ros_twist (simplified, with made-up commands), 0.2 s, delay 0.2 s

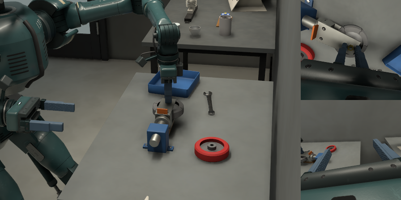R 438 -263 239, 92 38 -8, 39 -91 12, 110. L 498 181 94, -1 0 -100, -47 88 0, 23. Base. Camera 1096 -1073 804, -41 79 -46, 89 45 -3

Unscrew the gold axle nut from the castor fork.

right_twist: {linear: {x: 0.000, y: 0.000, z: 0.000}, angular: {x: 0.00, y: 0.00, z: 0.00}}
right_gripper: {position: 0.110}
left_twist: {linear: {x: 0.000, y: 0.000, z: 0.002}, angular: {x: -0.01, y: -0.01, z: -0.96}}
left_gripper: {position: 0.023}
cmd_vel: {linear: {x: 0.000, y: 0.000}, angular: {z: 0.00}}
